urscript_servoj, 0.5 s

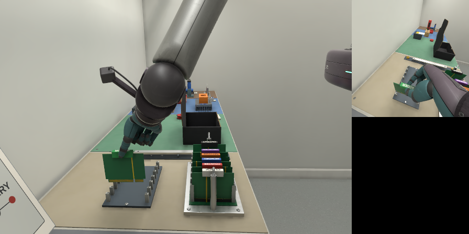R joints -20 65 9 84 100 -53 2, 636 122 150, 50 5 -86, 10 -100 0, 0, tips 15 37 124, 16 59 125, 6 44 67, -9 40 59, -21 39 53. Torso joints 906. Base. Camera 410 644 385, 18 -95 -27, -98 -17 -3
servoj([-0.3532, 1.1287, 0.1541, 1.4703, 1.7486, -0.9257, 0.0421])
rq_move(255)
set_thumb([0.015, 0.037, 0.124])
set_index([0.016, 0.059, 0.125])
set_middle([0.006, 0.044, 0.067])
set_ring([-0.009, 0.040, 0.059])
set_little([-0.021, 0.039, 0.053])
set_torso([0.906])
set_base([0.000, 0.000, 0.0000])

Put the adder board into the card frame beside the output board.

servoj([-0.3128, 0.8898, 0.1039, 1.8482, 1.6552, -0.8314, 0.2062])
set_thumb([0.016, 0.048, 0.121])
set_index([0.018, 0.048, 0.121])
set_middle([0.006, 0.044, 0.063])
set_ring([-0.010, 0.041, 0.056])
set_little([-0.021, 0.041, 0.051])
